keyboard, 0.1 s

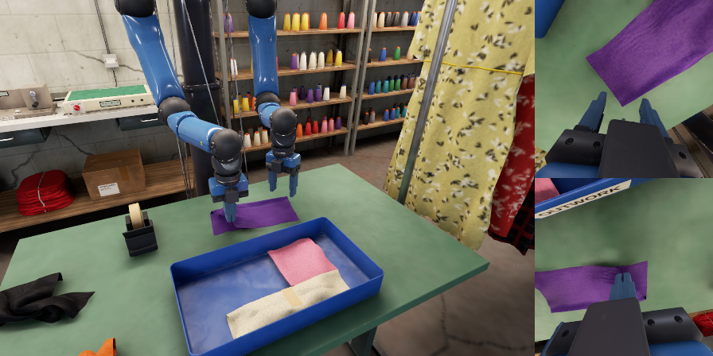R -109 495 670, -4 100 8, -94 -1 -34, 2. L 45 488 798, 1 100 -2, -86 2 50, 60. Base. Camera 548, 0 49 87, 100 1 0

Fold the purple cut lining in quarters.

R> a4 r6 w8 i1 z2
